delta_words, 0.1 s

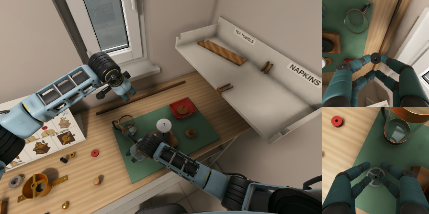R -115 697 266, -35 90 28, 63 0 78, 20, tips 19 -18 131, 19 18 131, -19 18 131, -19 -18 131. L -145 482 442, 7 91 42, -65 -28 71, 15, tips 19 16 131, 19 -15 131, -19 -6 128, -19 6 128. Base. Camera 760, 0 80 60, 100 0 0

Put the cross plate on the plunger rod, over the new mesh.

R down 7 ccw 4 close 1t500500500i500500500m500500500r500500500 L right 0 close 15t500489496i503519492m500508496r500492496 B500500500
